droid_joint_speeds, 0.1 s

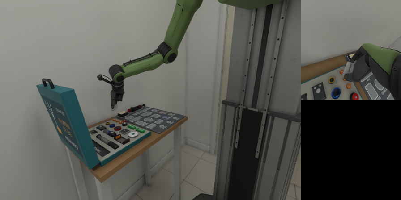R joints -6 37 81 -83 127, 345 -534 924, 24 -10 -97, -51 -86 -4, 26, tips 15 19 124, 15 74 125, 6 45 63, -10 43 56. Torso joints 931. Base. Camera 536 236 1159, -47 -84 -27, -86 51 -6

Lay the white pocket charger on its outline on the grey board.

[0.03, -0.01, -0.29, -0.15, 0.45, 0.89, 0.000, 0.000, 0.000, 0.000, 0.000, 0.000, 0.000, 0.000, 0.000, 0.000, 0.000, 0.000, 0.000, 0.000, 0.000, 0.00]
